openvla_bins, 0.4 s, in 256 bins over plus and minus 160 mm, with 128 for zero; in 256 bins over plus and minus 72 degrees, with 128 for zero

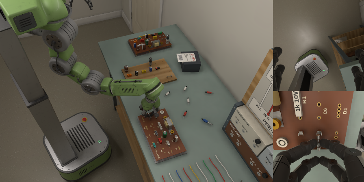R 66 113 1288, -4 52 85, -94 26 -21, 2, tips 18 -9 147, 18 10 147, -18 7 146, -18 -5 146. L -393 -596 1698, 0 63 78, 100 1 -1, 126, tips 18 74 147, 18 -74 147, -18 -74 147, -18 74 147. Base. Camera 1124, -1 -63 -77

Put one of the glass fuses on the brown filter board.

127 131 133 128 129 129 0 128 128 128 128 128 128 128 128 128 128 128 128 128 128 128 128 128 128 255 128 128 128 128 128 128 128 128 128 128 128 128 128 128 128
